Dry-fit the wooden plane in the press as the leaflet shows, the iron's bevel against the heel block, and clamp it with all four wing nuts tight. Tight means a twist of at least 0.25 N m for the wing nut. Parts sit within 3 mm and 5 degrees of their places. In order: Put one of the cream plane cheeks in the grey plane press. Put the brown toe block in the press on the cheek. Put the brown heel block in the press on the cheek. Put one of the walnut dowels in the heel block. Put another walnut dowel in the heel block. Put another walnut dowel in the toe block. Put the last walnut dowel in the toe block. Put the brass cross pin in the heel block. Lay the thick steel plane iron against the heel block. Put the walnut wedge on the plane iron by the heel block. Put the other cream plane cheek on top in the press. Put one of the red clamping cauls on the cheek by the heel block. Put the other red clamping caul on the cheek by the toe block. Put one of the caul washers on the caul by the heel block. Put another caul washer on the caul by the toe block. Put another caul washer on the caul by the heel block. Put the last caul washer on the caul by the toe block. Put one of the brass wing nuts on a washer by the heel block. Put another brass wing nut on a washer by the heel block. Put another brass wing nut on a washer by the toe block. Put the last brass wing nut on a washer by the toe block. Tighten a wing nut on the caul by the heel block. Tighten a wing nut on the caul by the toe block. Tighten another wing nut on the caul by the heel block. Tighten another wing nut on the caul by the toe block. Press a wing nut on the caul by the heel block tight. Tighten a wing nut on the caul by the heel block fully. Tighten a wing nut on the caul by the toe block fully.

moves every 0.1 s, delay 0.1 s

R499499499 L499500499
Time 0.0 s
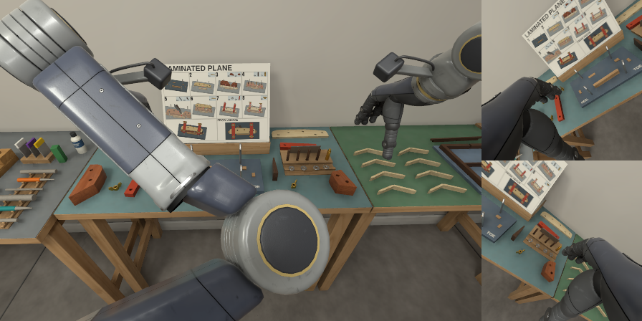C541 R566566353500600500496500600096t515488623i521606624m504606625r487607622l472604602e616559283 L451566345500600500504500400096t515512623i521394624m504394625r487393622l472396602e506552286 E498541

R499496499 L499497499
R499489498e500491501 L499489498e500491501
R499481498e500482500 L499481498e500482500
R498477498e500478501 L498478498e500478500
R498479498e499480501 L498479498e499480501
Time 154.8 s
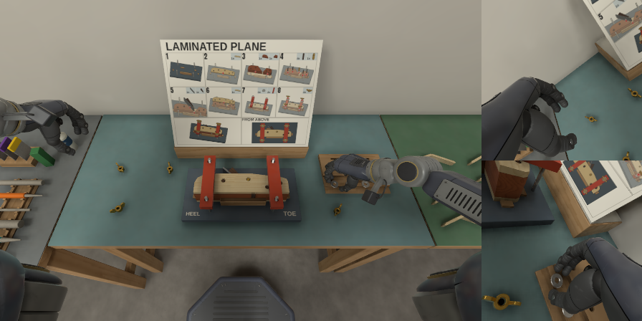C557 R571658337500600501436499577028t515525625i523567625m506569625r490540566l479539560e623575256 L405604337500600500499500400042t515482625i524425626m506424625r490460566l479461559e380590247 E500557

Rt500505500i500498501m500496500
R501504498m500495500
R502505498t500505500m500495500
R502506498t500505500i500496500m500495500e500499503
Rt500504500i500496500m500495500e501497503
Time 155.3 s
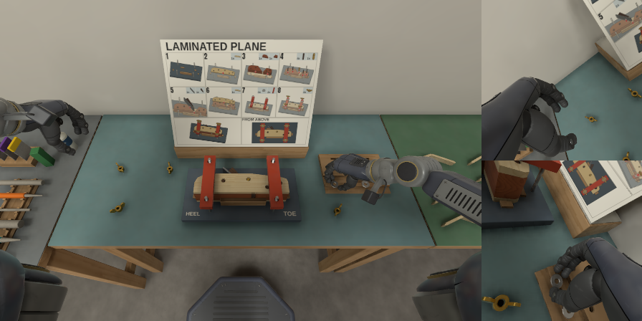C557 R571658337499600501436499577021t515529624i523566625m506565625r490540566l479539560e623575256 L405604337500600500499500400042t515482625i524425626m506424625r490460566l479461559e380590247 E500557

R503506497499500499500t500504500i500496500m500495500
R503506497t500499499i500496500m500500499
Ri500495500
R503504496t500499500i500495500
R503496496i500494500
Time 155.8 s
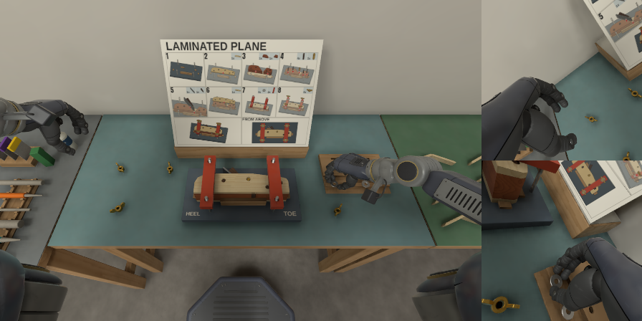C557 R571657338499600501436498577018t515530624i524564626m506562625r490540566l479539560e623574257 L405603337500600500499500400042t515482625i524425626m506424625r490460566l479461559e380590247 E500557

R501485496t500499500i500492499
R495472499i500493500m500501501
R489465500500501500500i500494500e504475506
R478462501i500494500
R469463501500502500500t500504500i499498499m500498499
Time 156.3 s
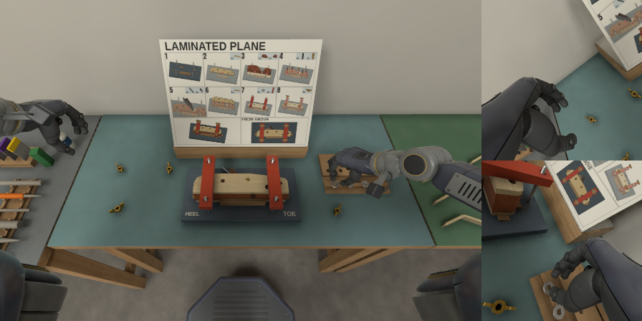C557 R569647337500600500436500577015t515529624i524554626m506563626r490540566l479539560e624566257 L404603337500600500499500400042t515482625i524425626m506424625r490460566l479461559e379590246 E500557

R461468502t500509498i499498498m500495498r500500498l500500498
R456474503500502500500t500505501i500499500m500495500r500500501l501500500
R454478503500503500500t500503501r500500501
R452482502500503500500t500501501m500497501r500500501l500500501
R451485502500503500500t500505500m500495500e484509541
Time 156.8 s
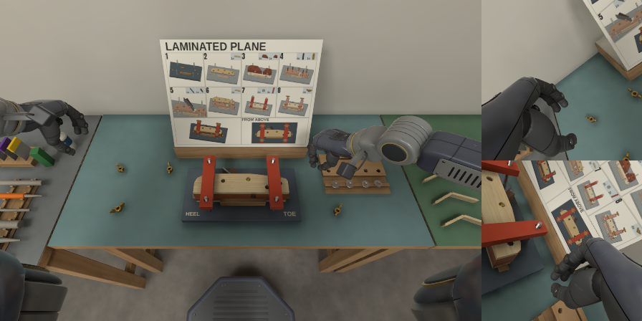C557 R548631339500600500439500579005t515535624i524551626m506559625r490540566l479539559e623560270 L404604337500600500499500400042t515482625i524425626m506424625r490460566l479461559e380590246 E500557

R450487503500503501500t500506500m500495500e477510545
R450490503500503501500m500495500e473511545
R450492503500503500500m500499500e468509546
R449493503500503500500t500506498i499497499m500497499r500500499l500500499e463508545
R449495502500503500500t501510497i498495498m500496498r500500497l501500497e459508542
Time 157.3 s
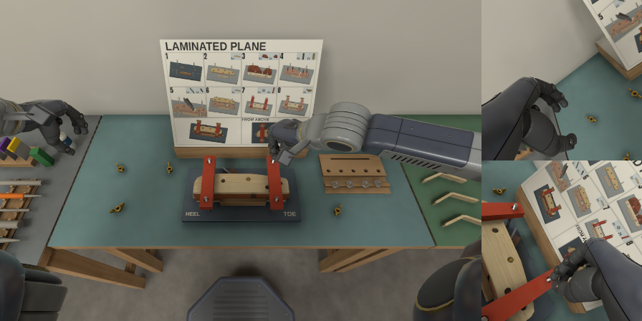C557 R520624341500600500444500583000t515540625i524551626m506553626r490540566l478539560e610565295 L404603337500600500499500400042t515482625i524425626m506424625r490460566l479461559e380590246 E500557

R449497502t501512495i498494497m500494497e455507538
R450497502501502500500t501503499i499498499m500499499r500500497l501501497e454506533
R451498503501503501500r500500497l500500498e452505528
R453501502500503501500l500500498e452504523
R461502501500502500500r500501498l500501498e458502517
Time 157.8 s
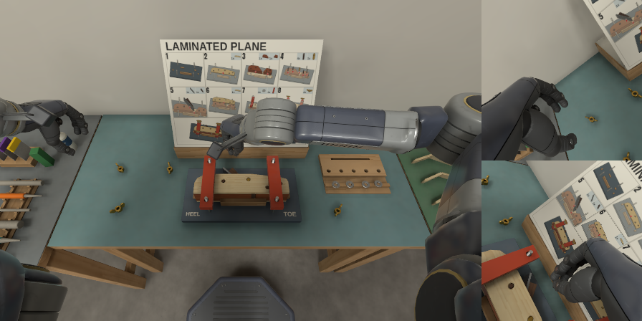C557 R492623343500600500448500585000t515542624i523551625m506552625r490540562l479540556e585568315 L405604337500600500499500400042t515482625i524425626m506424625r490460566l479461559e380590246 E500557

R470504501l500501499
R483508501501501501500
R495511500
R501508499
hold
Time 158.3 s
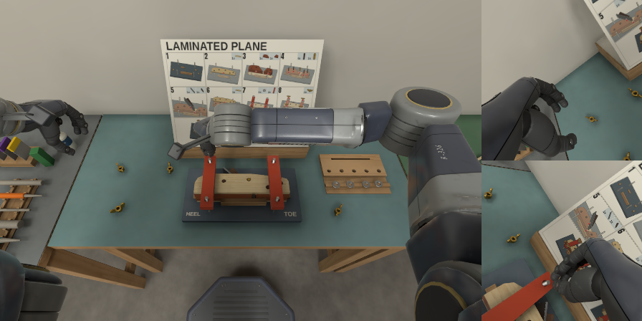C557 R478626344500600500450500587000t515542624i523551625m506552625r490541560l479540554e571571320 L405603337500600500499500400042t515482625i524425626m506424625r490460566l479461559e380590246 E500557

hold
hold
R504494498i500498499
R510489498500501500500t500498500i500503500m500503500r500500502l500500501
R524491498500504500500t500489500i501511501m500511501l501499503e517493496
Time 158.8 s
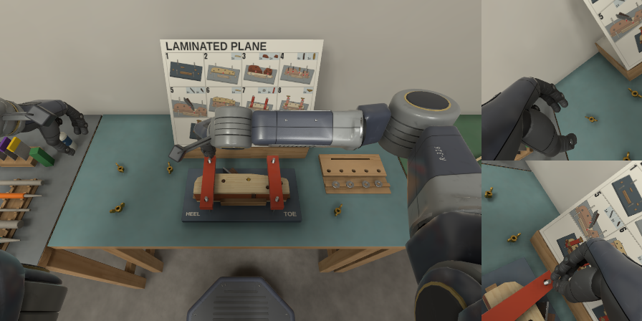C557 R478626344500600500450500587000t515542624i524551625m506552625r490541560l479540554e571571319 L405603337500600500499500400042t515482625i524425626m506424625r490460566l479461559e380590246 E500557

R537495496500506500500t500483501i501517501m500516501
R547497495500507500500t500485500i500515500m500514500r500500502l500499503
R552499495500508500500m500508500r500500502e542499479
R553501495500509500500l500500502e542498475
R553502495500508500500r500500502e542499470
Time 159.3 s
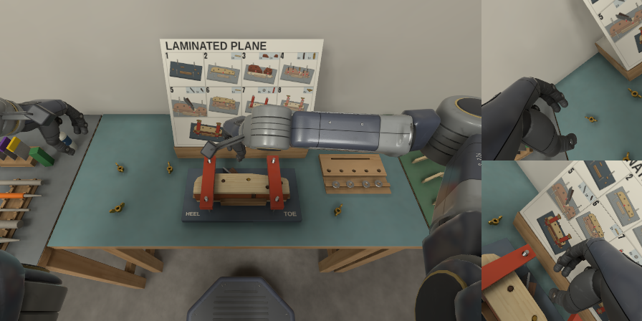C557 R498624342500600500460500592027t515526624i524568626m506568625r490541563l479539558e589569312 L405603337500600500499500400042t515482625i524425626m506424625r490460566l479461559e380589246 E500557

R553503494500508499500e540499467
R553504495500508499500r500500502e537498464
R552506495500508500500e535497460
R552508495499509500500e533498457
R552509495499509500500e528496456
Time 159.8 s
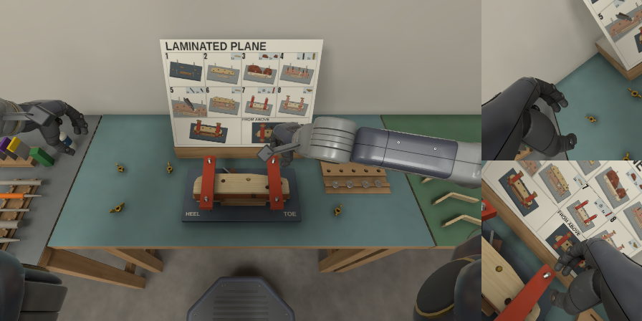C557 R527626340500600501475499597029t515525624i524569626m506569625r490541566l479539559e611569293 L404603337500600500499500400042t515482625i524425626m506424625r490460566l479461559e380590246 E500557

R552510495500508499500e524496455
R551513495500508499500e519496456
R550516495500508500500
R548521496500507500500
R543526496500507500500
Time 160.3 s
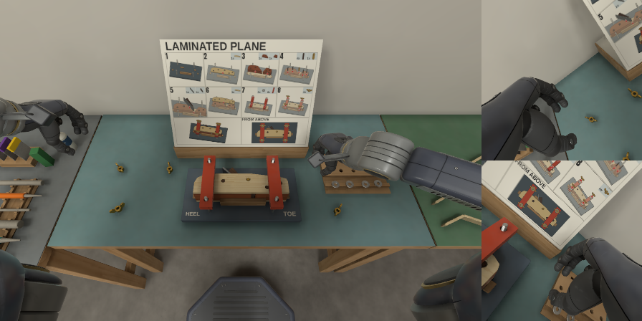C557 R555633338500600500491500600029t515525624i524569626m506569625r490541566l479539559e623567267 L404603337500600500499500400042t515482625i524425626m506424625r490460566l479461559e380590246 E500557

R533530496500506500500e502509476
R523531497500504500500
R513529499
R504525499
R500514499
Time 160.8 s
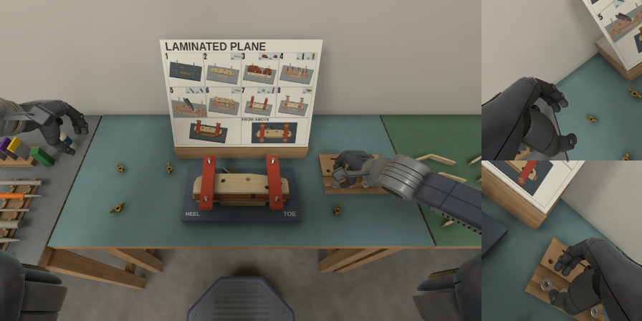C557 R571649337499600500500500600029t515525624i524569626m506569625r490541566l479539559e623574255 L404603337500600500499500400042t515482625i524425626m506424625r490460566l479461559e380590247 E500557

R500504499
hold
hold
R500505499
R500511499
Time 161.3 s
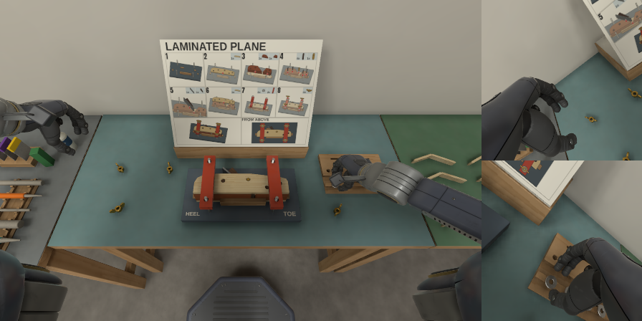C557 R572653337500600500500500600029t515525624i524569626m506569625r490541566l479539559e623577254 L404603337500600500499500400042t515482625i524425626m506424625r490460566l479461559e380590247 E500557

R500513499
R500512499
R500507499
R500502499
hold
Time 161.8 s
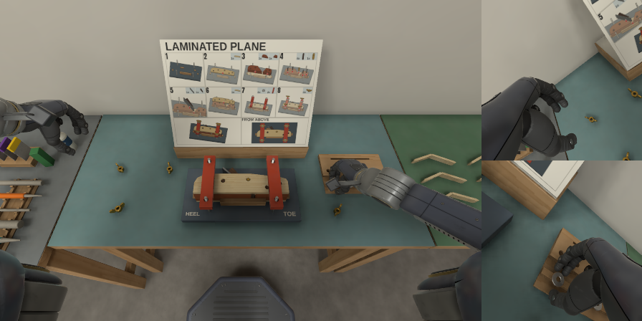C557 R572659336500600500500500600029t515525624i524569626m506569625r490541566l479539559e621581254 L404603337500600500499500400042t515482625i524425626m506424625r490460566l479461559e380590246 E500557

hold
R500500499t500503500i500495500m500496500
Rt500504500i500494500m500495500
Ri500494500m500495500
Rt500503500i500494500m500495500
R500500499t500503500i500496500m500495500
Rt500499500i500498499m500499499
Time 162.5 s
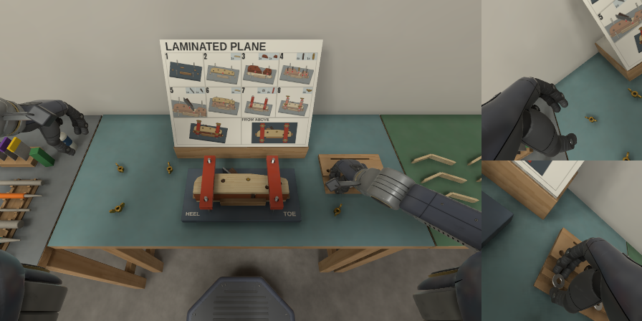C557 R572659336500600500500500600019t515528624i524563626m506563626r490541566l479539559e621581254 L404603337500600500499500400042t515482625i524425626m506424625r490460566l479461559e380590246 E500557

R500500499t500504499i499497499m500498499r500500499
R500498499t501509498i499495498m500497498r500500497l500500497
R500490499t501511497i499494498m500495498
R499480499i499494498r500500497l501500497e505486504
R495470499t501510497i499494498m500494498r500500497l501501498e506481506
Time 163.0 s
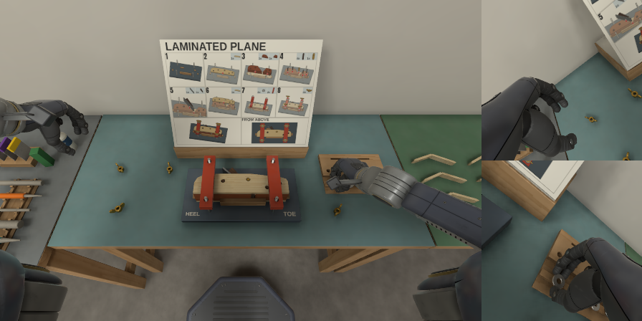C557 R572656336500600500500500600017t515530624i524561625m507563625r490541564l479539557e621580254 L404603337500600500499500400042t515482625i524425626m506424625r490460566l479461559e380590246 E500557

R488465500l501501498e505482509
R478463501r499500497l500500498e501488517
R469464501r499500497l500500498e498492526
R462468502e493499535
R457473503m499495498r500501497l500501498e488503543
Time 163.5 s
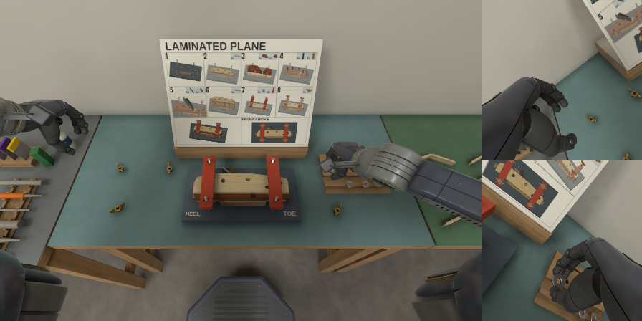C557 R560637337500600500500500600017t515530624i524561625m507562625r490540559l479540554e623572261 L404603337500600500499500400042t515482625i524425626m506424625r490460566l479461559e380590247 E500557

R453479502e482507548
R452482502e476508551
R451485503r500501499l500501499e470508552
R450488503e464508551
R450490502e459506548
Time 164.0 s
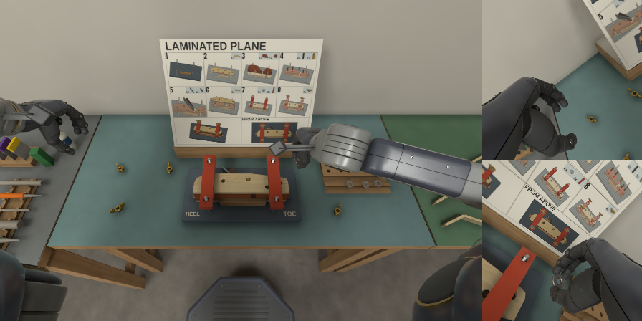C557 R534627339500600500500500600016t515530624i524561625m506562625r490542557l478541552e612575287 L404603337500600500499500400042t515482625i524425626m506424625r490460566l479461559e380590246 E500557

R450492502t500510498r500501499l500500499e456504544
R449493502e452502540
R449494502e450501535
R449496503e449501529
R450498503e448499524
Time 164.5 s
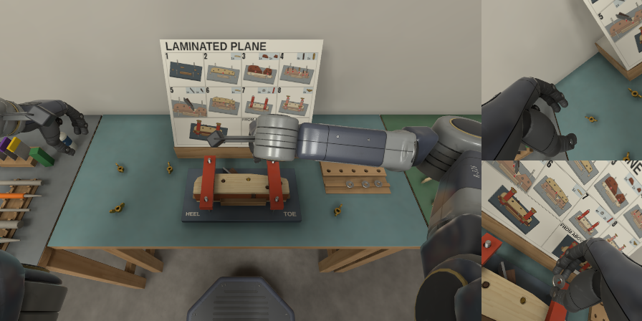C557 R506623341500600500500500600017t515530624i524561625m506562625r490543556l478542551e588577310 L405603337500600500499500400042t515482625i524425626m506424625r490460566l479461559e380590246 E500557

R451499502e449500518
R453500502e452499513
R461502502e460499508
R471504501e470501504
R484508500e483503501
